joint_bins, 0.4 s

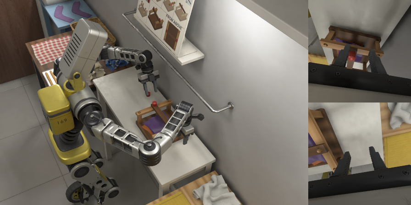R joints 102 69 -99 101 -85 91 33, 428 -357 162, 0 0 -100, -2 -100 0, 46. L joints 75 24 -68 92 86 -88 -26, 463 17 156, -1 -35 -94, 100 -1 0, 46. Torso joints 437. Base. Camera -246 -1232 1485, 36 61 -70, 87 -49 1

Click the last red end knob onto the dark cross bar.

128 128 128 128 128 128 128 107 123 155 128 123 134 132 97 106 128 128 128 128
